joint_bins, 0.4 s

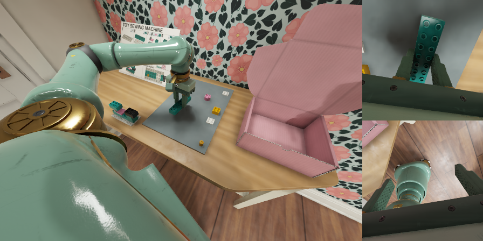R joints 133 49 -98 108 -108 122 -162, 457 -227 229, 0 0 -100, 0 -100 0, 110. L joints 97 77 -83 118 127 -113 90, 431 373 68, 0 0 -100, -22 98 0, 31. Torso joints 242. Base. Head 49 49. Camera 160 59 423, 43 50 -75, 75 -66 0

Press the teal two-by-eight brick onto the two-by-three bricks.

128 128 128 128 128 128 128 255 135 158 139 145 151 107 69 47 128 128 128 128 128 128
